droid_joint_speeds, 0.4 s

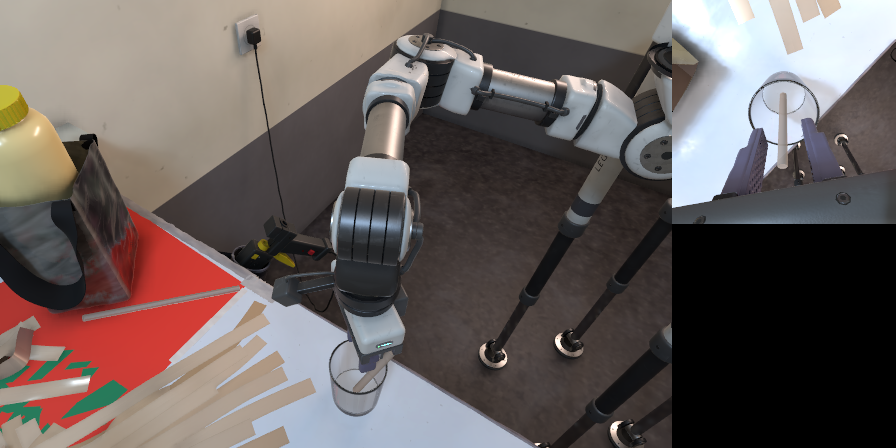R joints 31 97 -85 101 -82 93 -116, 717 169 888, -1 0 -100, 11 -99 0, 34. Torso joints 560. Camera 803 427 1387, -14 -69 -71, -98 19 1

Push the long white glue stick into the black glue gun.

[0.07, 0.14, 0.14, -0.14, 0.02, 0.07, -0.16, 0.66, 0.000]
